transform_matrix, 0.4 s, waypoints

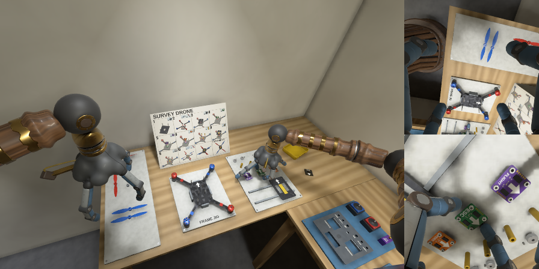R 589 -383 18, 0 0 -100, 100 0 0, 53, tips 0 -36 179, 146 0 157, 0 36 179, -146 0 157. L 495 292 320, 0 0 -100, 54 84 0, 150, tips 0 85 179, 85 0 179, 0 -85 179, -85 0 179. Base. Camera 116 170 852, 68 -28 -68, -33 -94 6
right matrix: 0.001 1.000 0.003 0.589 1.000 -0.001 -0.003 -0.383 -0.003 0.003 -1.000 0.018; gripper: 0.053; thumb: 0.000 -0.036 0.179; index: 0.146 0.000 0.157; middle: 0.000 0.036 0.179; ring: -0.146 0.000 0.157
left matrix: -0.841 0.541 -0.002 0.495 0.541 0.841 0.004 0.292 0.004 0.003 -1.000 0.320; gripper: 0.150; thumb: 0.000 0.085 0.179; index: 0.085 0.000 0.179; middle: 0.000 -0.085 0.179; ring: -0.085 0.000 0.179
base: 0.000 0.000 0.000

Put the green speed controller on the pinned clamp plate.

right matrix: 0.001 1.000 0.004 0.589 1.000 -0.001 -0.004 -0.383 -0.004 0.004 -1.000 0.016; gripper: 0.045; thumb: 0.000 -0.032 0.178; index: 0.145 0.000 0.157; middle: 0.000 0.032 0.179; ring: -0.147 0.000 0.157
left matrix: -0.841 0.541 -0.002 0.495 0.541 0.841 0.004 0.292 0.004 0.002 -1.000 0.320
